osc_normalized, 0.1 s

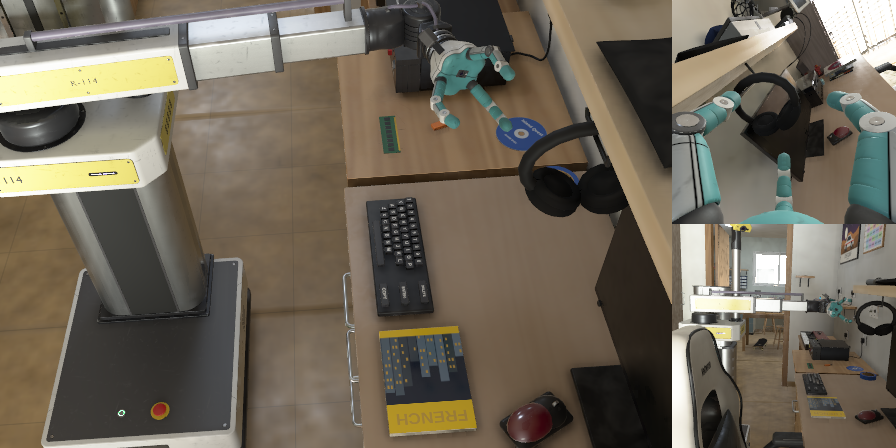R 219 782 434, 95 32 -2, 11 -38 -92, 107, tips 0 -62 147, 53 31 147, -53 31 147. Camera 1129 535 1204, -66 -1 -75, 5 100 -5

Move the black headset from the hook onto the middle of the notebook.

[0.000, 0.001, -0.062, 0.000, 0.000, 0.000, -0.51, 0.000, 0.000, 0.000, 0.000, 0.000, 0.000, 0.000, 0.000, 0.000]
